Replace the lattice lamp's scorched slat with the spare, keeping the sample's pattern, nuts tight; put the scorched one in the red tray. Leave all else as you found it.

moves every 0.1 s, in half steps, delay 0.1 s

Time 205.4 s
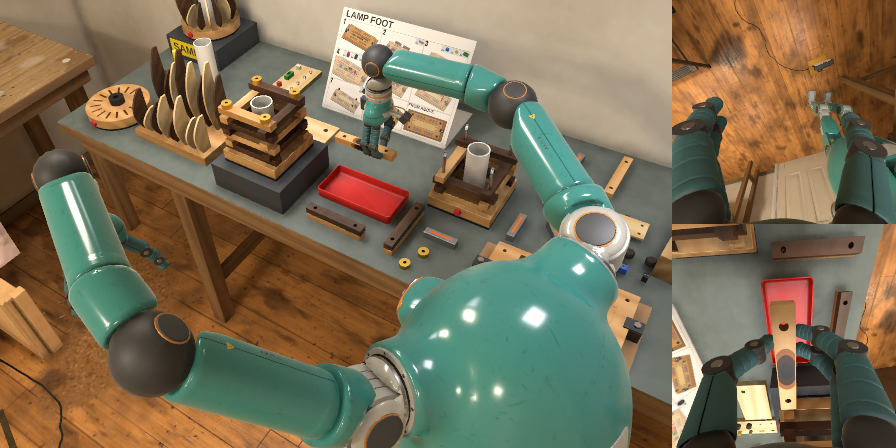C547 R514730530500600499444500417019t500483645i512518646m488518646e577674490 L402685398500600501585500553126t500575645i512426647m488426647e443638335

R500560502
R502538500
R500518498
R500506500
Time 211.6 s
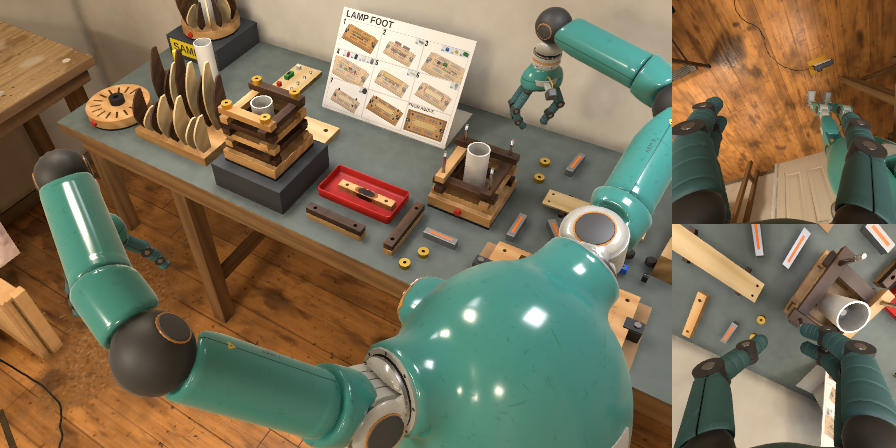C547 R606712531500600500400500496036t500473645i512525646m488526646e648665472 L402685398500600501585500553126t500575645i512426647m488426647e443638335

R608500503500524500500
R608500503500526498500
R606500505500526498500
R606500505500526500500
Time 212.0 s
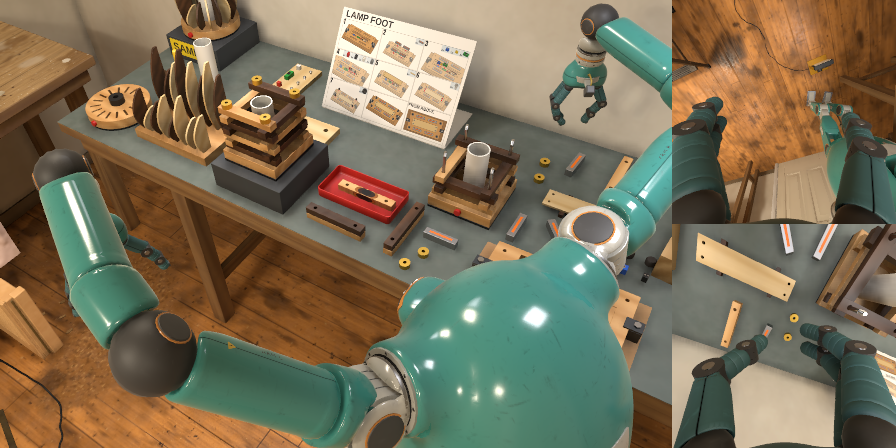C547 R630712532500600500401500515036t500473645i512525646m488526646e656666464 L402685398500600501585500553126t500575645i512426647m488426647e443638335

R606500503500524500500
R606506503500524498500
R602516504500524498500
R584542504500524498500
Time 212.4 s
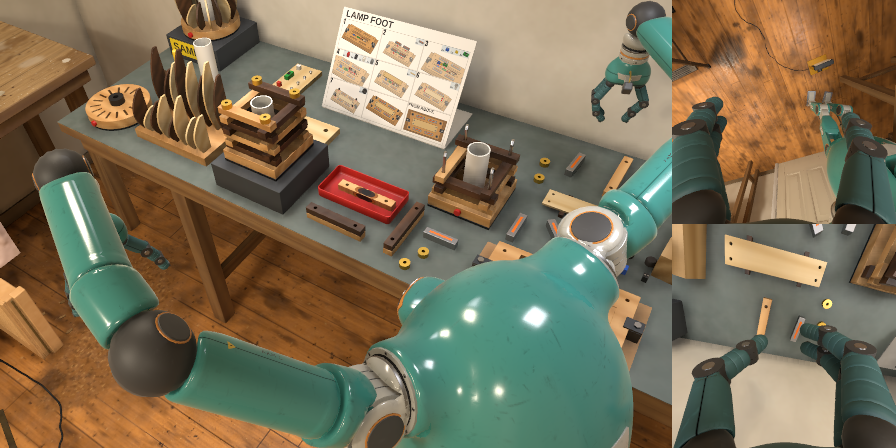C547 R653713533500600499406500533036t500473645i512525646m488526646e660666460 L402685398500600501585500553126t500575645i512426647m488426647e443638335

R564568502502524498500
R536590500502524500500
R514602500500524500500
R502608498500522500500
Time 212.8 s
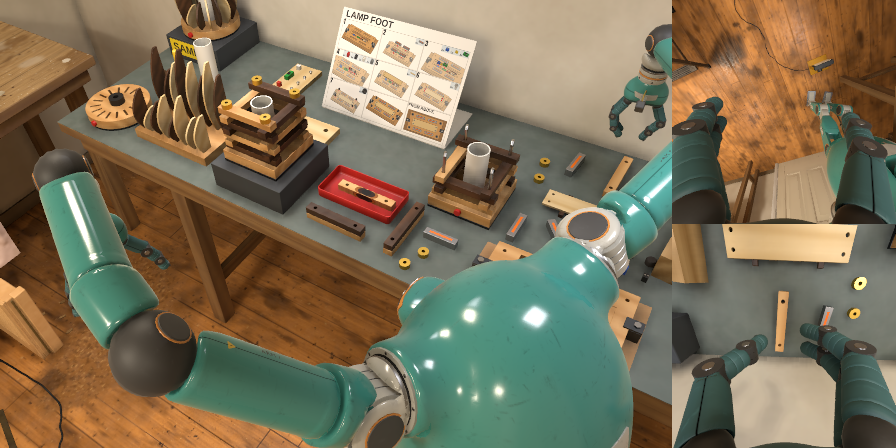C547 R665729533499600500413500550036t500473645i512525646m488526646e661667459 L402685398500600501585500553126t500575645i512426647m488426647e443638335

R500604498500518500500
R500596500500512500500
R500582500502508500500
R500558500
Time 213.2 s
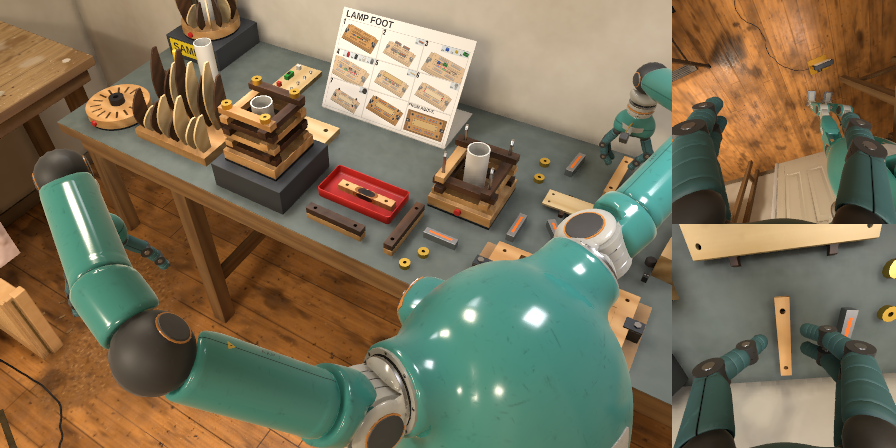C547 R665751533500600499420500560036t500473645i512525646m488526646e660671462 L402685398500600501585500553126t500575645i512426647m488426647e443638335

R500538498500502500500
R500518500
hold
hold
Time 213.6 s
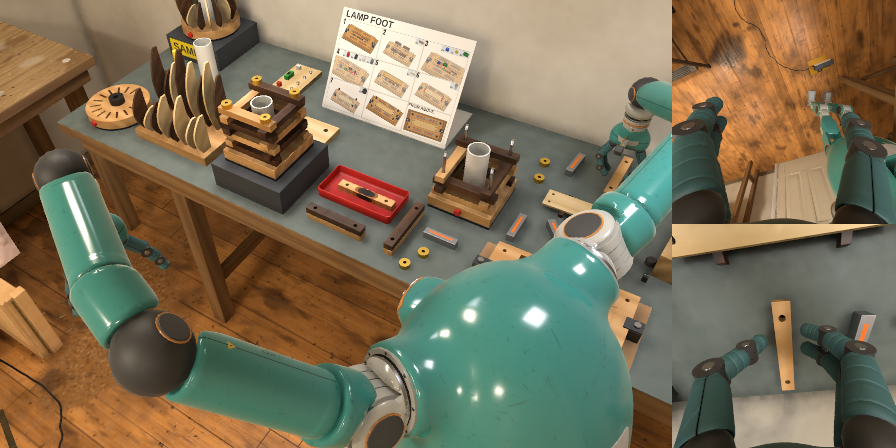C547 R665758533500600500421500561036t500473645i512525646m488526646e659673464 L402685398500600501585500553126t500575645i512426647m488426647e443638335

hold
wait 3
R502518500
R506536501500498498500
R506540501
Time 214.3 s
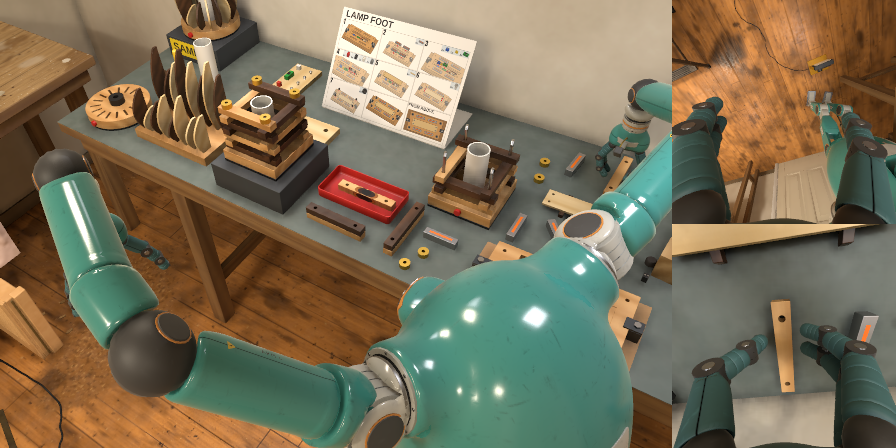C547 R665761533500600500421500561036t500473645i512525646m488526646e658673465 L402685398500600501585500553126t500575645i512426647m488426647e443638335

R504532502500498500500
R502524500
R500518500
hold
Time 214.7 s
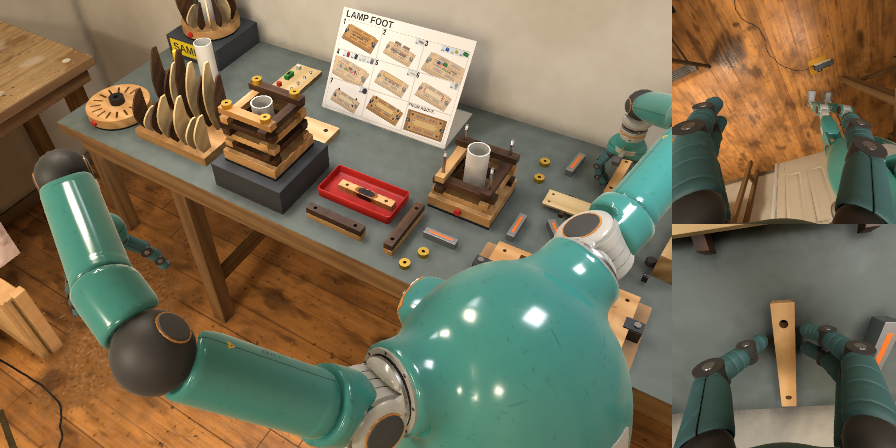C547 R666767534500600500420500560036t500473645i512525646m488526646e657676467 L402685398500600501585500553126t500575645i512426647m488426647e443638335

hold
R500500500t500504500i500497500m500496500
Rt500512500i500489500m500488500
hold
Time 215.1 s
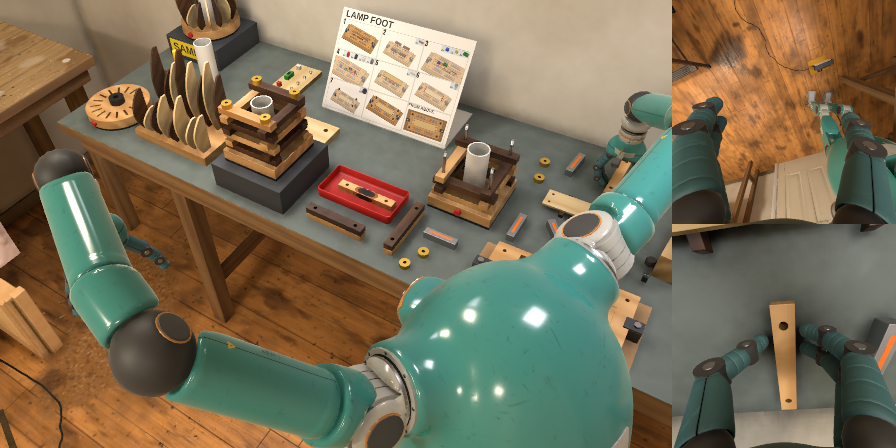C547 R666768534500600500420500560032t500475645i512524646m488524646e657676467 L402685398500600501585500553126t500575645i512426647m488426647e443638335

Rt500511500i500489500m500488500
Rt500503498i500500499m500499499
Rt500510495i500495497m500494496
Rt500517491i500489495m500488494
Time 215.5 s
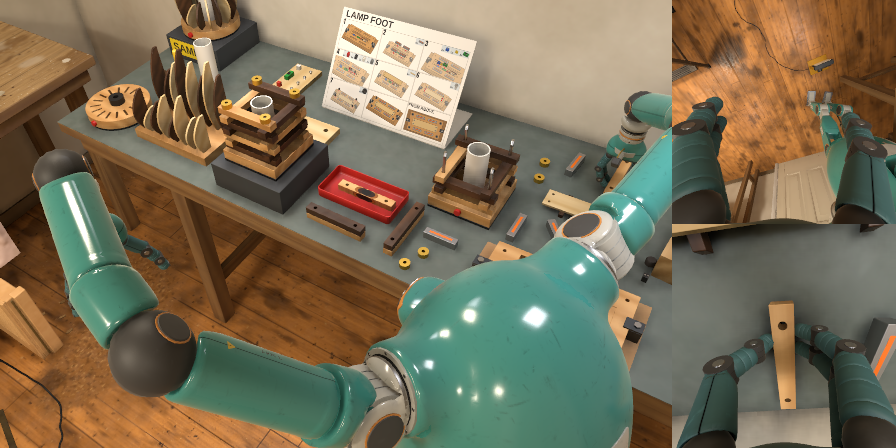C547 R666768534500600500420500560021t500481646i512519647m488519647e657676467 L402685398500600501585500553126t500575645i512426647m488426647e443638335

Rt500517492i500487495m500486494
Rt500518493i500486495m500485495
Rt500517493
hold
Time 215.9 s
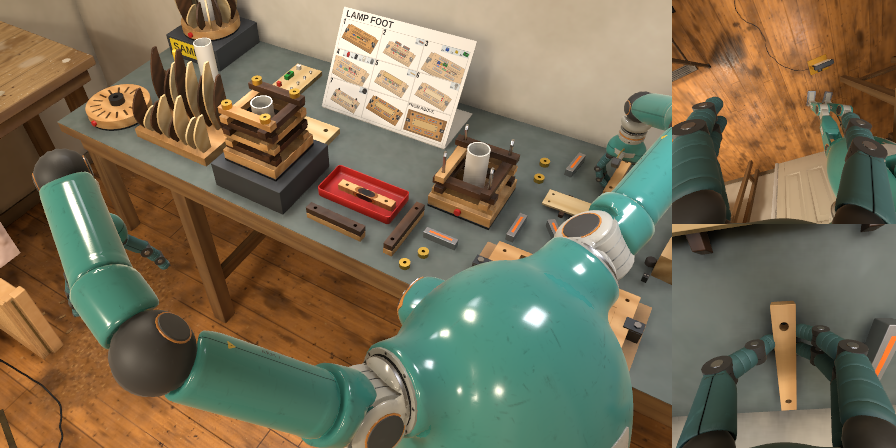C547 R666768534500600500420500560019t500483645i512518646m488519646e657676467 L402685398500600501585500553126t500575645i512426647m488426647e443638335

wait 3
R500482500
R500462500
R500432500500498500500
R500410500500492500500
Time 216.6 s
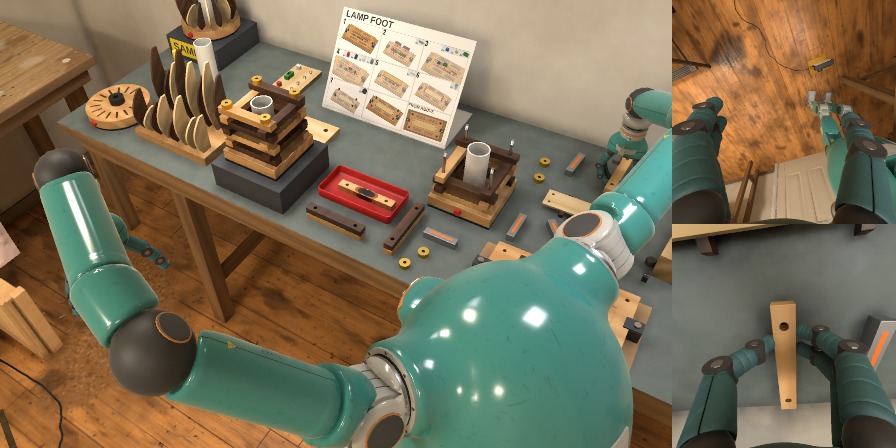C547 R666764534500600500420500560019t500483645i512518646m488518646e658675466 L402685398500600501585500553126t500575645i512426647m488426647e443638335

R500396500500482500500
R500392500500472500500
R498388502500464500500
R492390501500458500500
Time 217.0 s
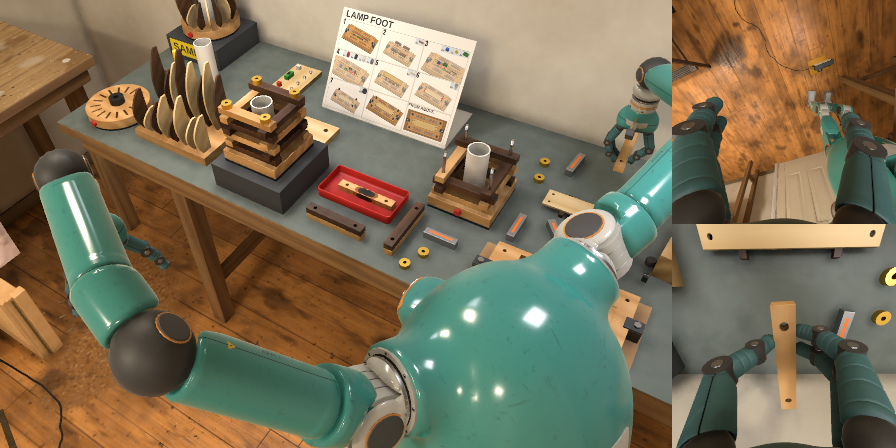C547 R666743534500600500413500549019t500483645i512518646m488518646e660669460 L402685398500600501585500553126t500575645i512426647m488426647e443638335

R470404496498454500500
R447420492498454500500
R419448486500456500500
R401476482500456502500
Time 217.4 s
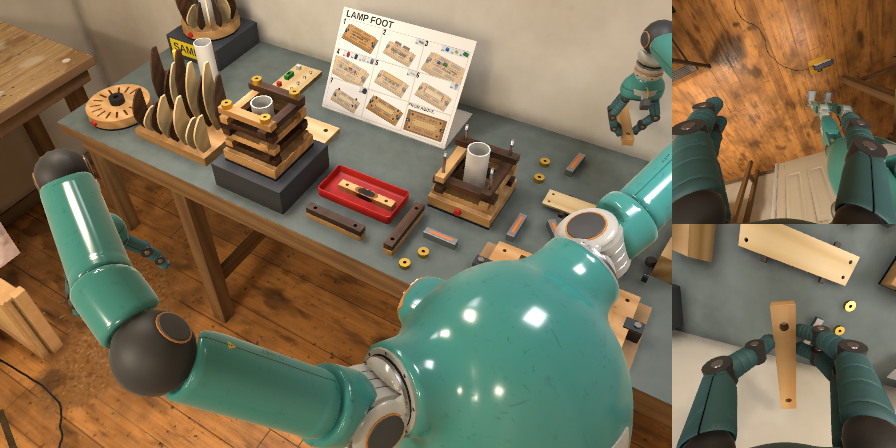C547 R660721533500600500402500518019t500483645i512518646m488518646e661666458 L402685398500600501585500553126t500575645i512426647m488426647e443638335

R392492479500454502500
R390498481500456502500
R390500481498456500500
R391502481498456500500
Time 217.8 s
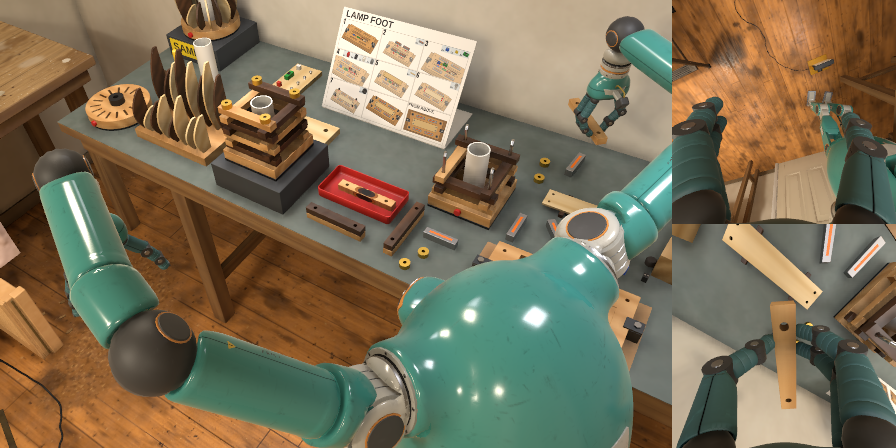C547 R637718528500600501401500484019t500483645i512518646m488518646e661665457 L402685398500600501585500553126t500575645i512426647m488426647e443638335

R390500479500454502500
R390500479500454502500
R392500479500456502500
R391500481500456502500e461500542
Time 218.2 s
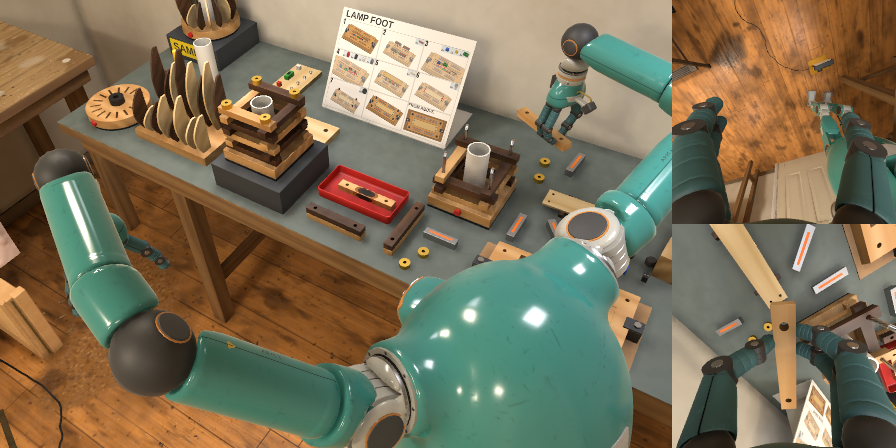C547 R613718524501600500412501452019t500483645i512518646m488518646e657666463 L402685398500600501585500553126t500575645i512426647m488426647e443638335

R391500481498456502500
R393500481500458500500
R407504483500464500500
R425506487500472502500
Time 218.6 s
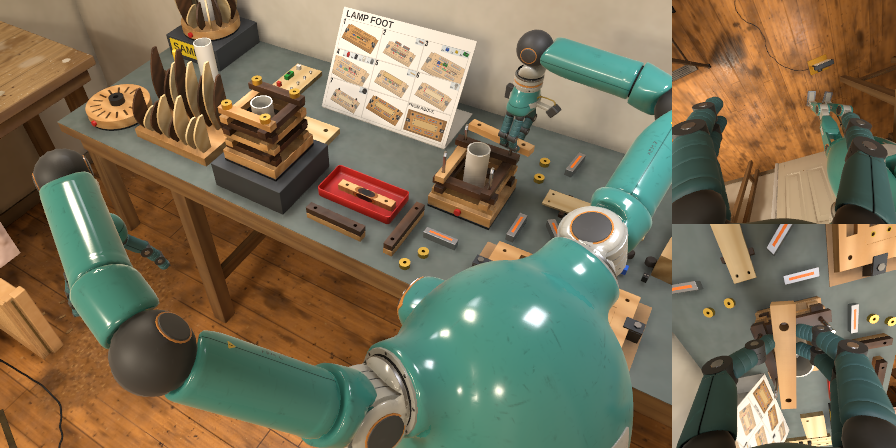C547 R590718519501600500432500426019t500483645i512518646m488518646e648667473 L402685398500600501585500553126t500575645i512426647m488426647e443638335

R453510490500484502500
R476514495
R492510499
hold
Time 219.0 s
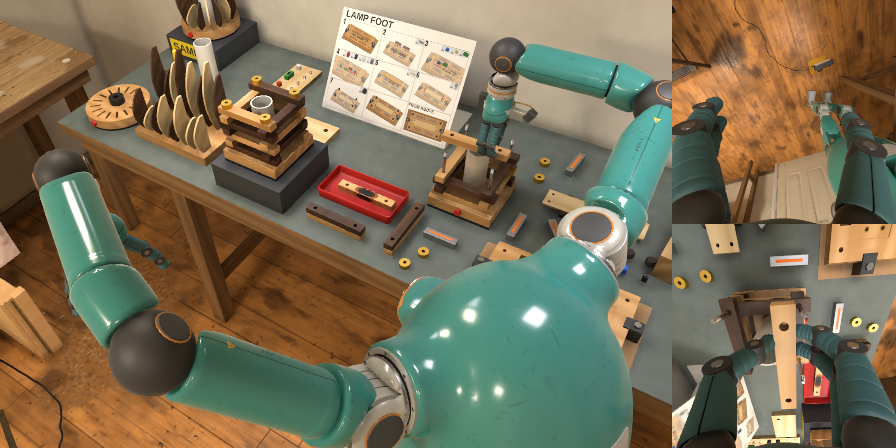C547 R578720517500600500443500418019t500483645i512518646m488518646e642668478 L402685398500600501585500553126t500575645i512426647m488426647e443638335

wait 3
R500500500
hold
hold
R490502485
R481506472500498500500
